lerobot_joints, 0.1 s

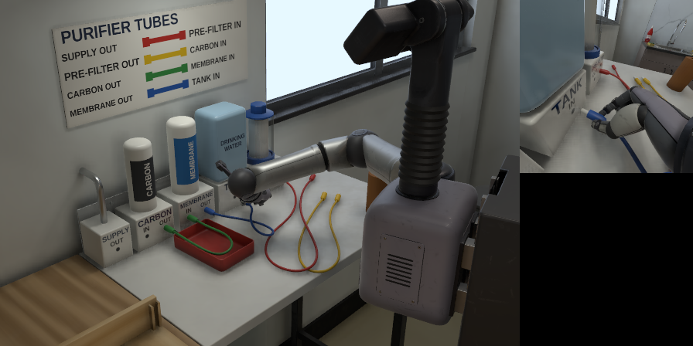R joints 84 50 81 92 -140 -102 171, 567 -325 38, 57 -26 -78, -42 -91 0, 4, tips 14 26 105, 13 48 106, 5 38 52, -9 36 46. Torso joints 742. Base. Camera -151 869 767, 45 -79 -42, -87 -49 -1
{"j1.pos": 83.9, "j2.pos": 50.3, "j3.pos": 81.1, "j4.pos": 91.7, "j5.pos": -139.7, "j6.pos": -101.9, "j7.pos": 170.8, "grip.pos": 5, "thumb_x.pos": 14.4, "thumb_y.pos": 26.2, "thumb_z.pos": 104.5, "index_x.pos": 13.3, "index_y.pos": 48.2, "index_z.pos": 105.7, "middle_x.pos": 5.2, "middle_y.pos": 38.2, "middle_z.pos": 52.4, "ring_x.pos": -8.6, "ring_y.pos": 36.1, "ring_z.pos": 46.4, "t1.pos": 742.1, "forward.pos": 0.0, "left.pos": 0.0, "turn_left.pos": 0.0}

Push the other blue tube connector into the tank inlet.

{"j1.pos": 83.9, "j2.pos": 50.1, "j3.pos": 81.2, "j4.pos": 91.5, "j5.pos": -139.7, "j6.pos": -101.9, "j7.pos": 170.8, "grip.pos": 1, "thumb_x.pos": 13.5, "thumb_y.pos": 38.6, "thumb_z.pos": 100.5, "index_x.pos": 15.4, "index_y.pos": 35.9, "index_z.pos": 101.4, "middle_x.pos": 5.2, "middle_y.pos": 37.5, "middle_z.pos": 52.8, "ring_x.pos": -8.5, "ring_y.pos": 35.6, "ring_z.pos": 47.2, "t1.pos": 742.1, "forward.pos": 0.2, "left.pos": 0.0, "turn_left.pos": 0.0}
